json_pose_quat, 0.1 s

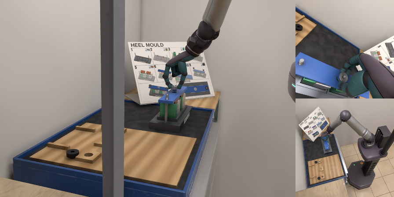R 510 -284 137, -2 0 -100, 99 -14 -2, 20, tips 15 31 124, 24 65 126, 7 67 124, -10 42 56, -22 41 51. Base. Camera 253 762 357, 32 -91 -25, -94 -34 3
{"arm": {"position": [0.510, -0.284, 0.137], "rotation": [0.008, -0.755, -0.656, 0.007], "gripper": 0.020, "thumb": [0.015, 0.031, 0.124], "index": [0.024, 0.065, 0.126], "middle": [0.007, 0.067, 0.124], "ring": [-0.010, 0.042, 0.056], "little": [-0.022, 0.041, 0.051]}, "base": [0.000, 0.000, 0.000]}

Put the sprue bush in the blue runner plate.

{"arm": {"position": [0.512, -0.282, 0.135], "rotation": [0.064, -0.752, -0.654, 0.057], "gripper": 0.006, "thumb": [0.019, 0.049, 0.118], "index": [0.022, 0.053, 0.122], "middle": [0.006, 0.063, 0.123], "ring": [-0.010, 0.043, 0.055], "little": [-0.021, 0.041, 0.051]}}
